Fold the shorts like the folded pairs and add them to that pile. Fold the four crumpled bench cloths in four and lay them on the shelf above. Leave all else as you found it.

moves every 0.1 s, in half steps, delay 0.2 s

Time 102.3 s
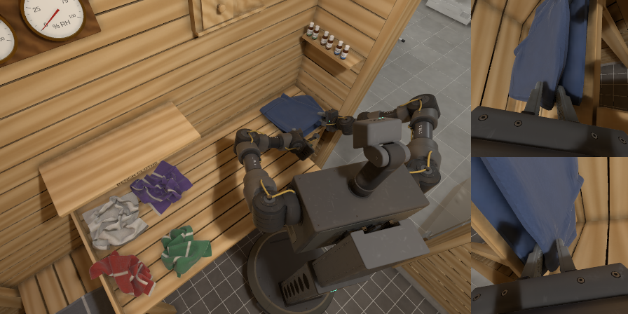C558 R622782500462554575479416550025e698701440 L583782471499549587527584453024e514728414

R512486476 L496488470
R514490470500500500503 L499488467501500502503
R514494470e528508484 L499494467
R514498470e534516478 L500498469500498500500
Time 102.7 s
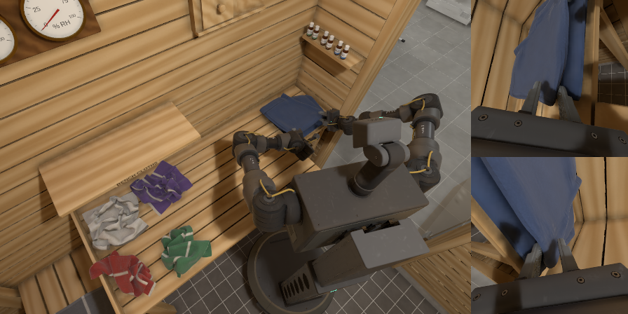C558 R623780498462554575479416550030e700700438 L583780468501550587527583452030e512731412

R516500470 L502498468
R516500470 L502498468
R509498482 L503500479
R503500492 L500500491
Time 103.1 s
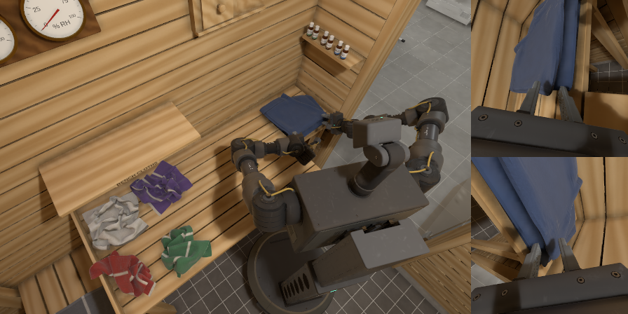C558 R626779492462554575479416550033e706702435 L583779462500550587527584452033e511738409

hold
hold
hold
R502488495496504504504 L515478504503512492506
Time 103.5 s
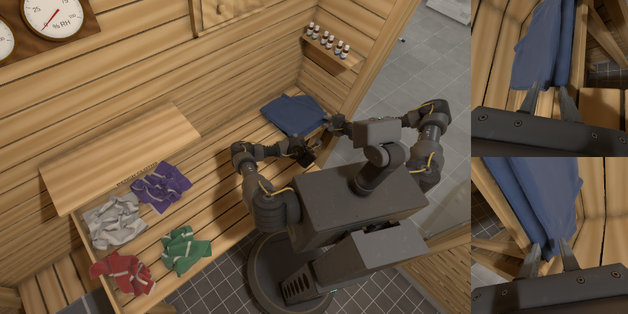C558 R627779489462554575479416550033e708702434 L583779459500550587527584452033e510740407

R504476491490508507507 L529458508504524485510
R504466491487510509500 L533446508504532480500
R504466491487510509504e513474491 L530448505503532479505e490320552
R502464490487510511500 L525448501501532479500
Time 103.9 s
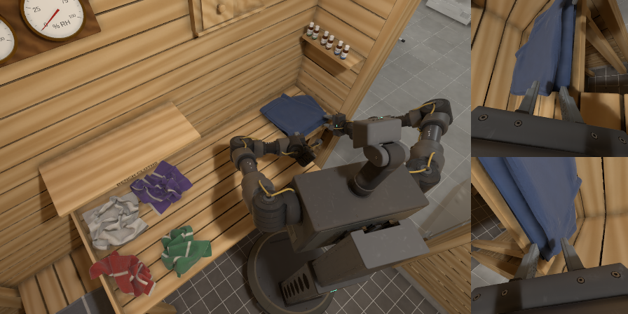C558 R628777489463556574482417553040e709700433 L586775460509548587527583452042e509732411

R502466490487510511500 L521448498501532479503
R499464494486512512500 L515450495497524481500e503380505
R496468496486514512500 L508454494493516481500e482430496
R494470496484518513500 L505460493482502482500e476468492
